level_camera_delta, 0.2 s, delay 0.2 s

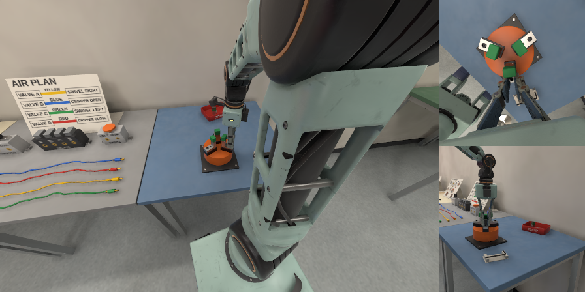R 49 446 429, 0 100 0, 24 0 97, 13. Base. Camera 1391, 0 74 68, 100 0 0

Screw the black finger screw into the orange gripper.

R500500499500448500487
